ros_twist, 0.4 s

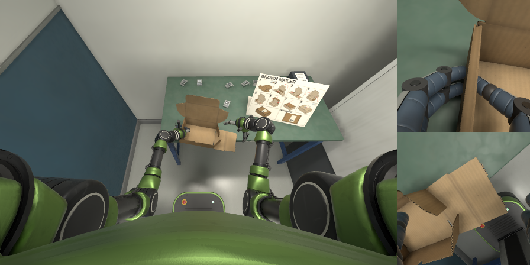R 524 -225 122, 17 16 -97, -62 -75 -23, 126, tips 0 -78 144, 12 81 143, -12 78 144. L 603 113 33, 74 -9 -67, -12 -99 -1, 3, tips 0 15 142, 12 -4 145, -12 -5 144. Base. Head 0 62. Camera 97 0 912, 47 0 -88, 0 -100 0

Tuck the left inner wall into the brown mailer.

right_twist: {linear: {x: 0.027, y: 0.003, z: 0.002}, angular: {x: -0.50, y: -0.22, z: 0.41}}
right_gripper: {position: 0.126}
right_thumb: {thumb_x: 0.000, thumb_y: 0.013, thumb_z: 0.003}
right_index: {index_x: 0.000, index_y: -0.014, index_z: 0.005}
right_middle: {middle_x: 0.000, middle_y: -0.014, middle_z: 0.002}
left_twist: {linear: {x: 0.000, y: 0.000, z: 0.000}, angular: {x: 0.00, y: 0.00, z: 0.00}}
left_gripper: {position: 0.000}
left_thumb: {thumb_x: 0.000, thumb_y: 0.000, thumb_z: 0.000}
left_index: {index_x: 0.000, index_y: 0.000, index_z: 0.000}
left_middle: {middle_x: 0.000, middle_y: 0.000, middle_z: 0.000}
cmd_vel: {linear: {x: 0.000, y: 0.000}, angular: {z: 0.000}}
head: {pan: 0.00, tilt: 0.00}
